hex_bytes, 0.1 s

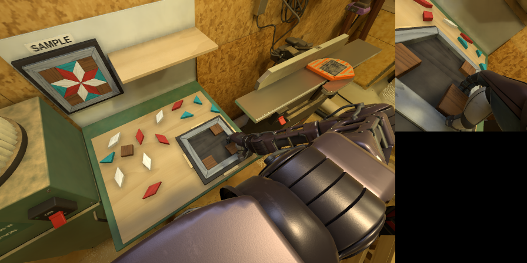R 166 679 337, 1 100 0, -52 0 85, 48, tips 13 8 105, 20 69 105, 5 69 105, -8 35 48, -18 34 43. Base. Head -32 58. Camera 726, 0 85 53, 100 0 0

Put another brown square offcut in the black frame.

7FF8007F48008008009467F378D80D80084080D80083380D800800800800800800800800800800800
